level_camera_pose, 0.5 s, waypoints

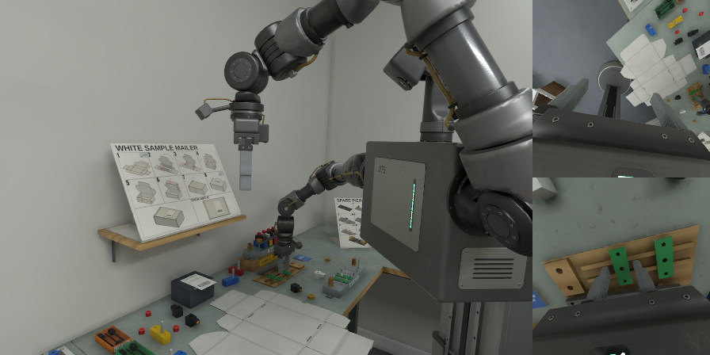R 96 575 1338, 0 100 -1, -58 0 -82, 42. L -41 83 630, 0 100 0, -8 0 100, 110. Camera 605, 0 12 99, 100 -3 0
R524644585500600499442500418042 L490521408500600500492500600110

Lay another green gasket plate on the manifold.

R524645585500600500442500418042
